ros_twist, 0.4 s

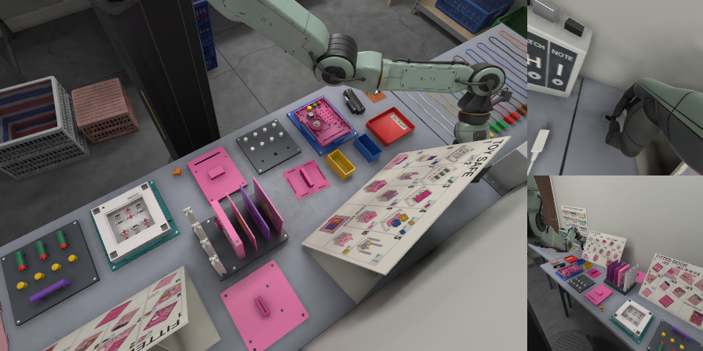R 805 202 30, 0 1 -100, 69 -72 0, 2, tips 22 40 129, 25 69 131, 8 54 76, -14 50 68. Base. Camera 587 -445 770, -26 37 -89, 81 59 1

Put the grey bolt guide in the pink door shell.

twist: {linear: {x: -0.088, y: 0.144, z: 0.080}, angular: {x: -0.01, y: 0.00, z: -0.13}}
gripper: {position: 0.000}
thumb: {thumb_x: 0.000, thumb_y: 0.000, thumb_z: 0.000}
index: {index_x: 0.000, index_y: 0.000, index_z: 0.000}
middle: {middle_x: 0.000, middle_y: 0.000, middle_z: 0.000}
ring: {ring_x: 0.000, ring_y: 0.005, ring_z: -0.001}
cmd_vel: {linear: {x: 0.000, y: 0.000}, angular: {z: 0.000}}
